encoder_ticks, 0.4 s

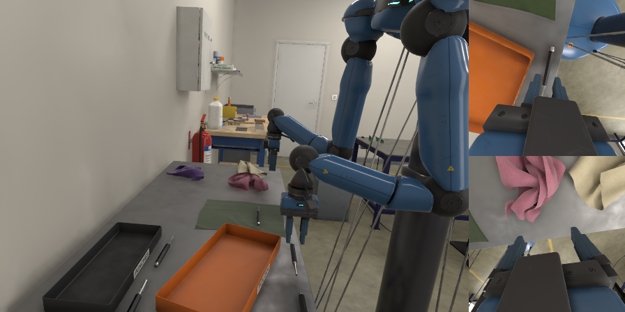R joints 40 -3 117 0 -114 -40, 326 -423 106, 0 0 -100, 0 -100 0, 94. L joints -18 -20 124 0 -104 -75, 294 149 61, 0 1 -100, -100 5 0, 27. Torso joints 785. Base. Camera 442 892 469, 4 -97 -24, -100 -6 5
2505,2011,3379,2047,754,1591,94,1848,1815,3457,2045,869,1191,27,785,0,0,2048

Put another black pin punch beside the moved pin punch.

2505,2011,3380,2047,754,1591,94,1852,1807,3401,2048,938,1182,27,785,0,0,2048
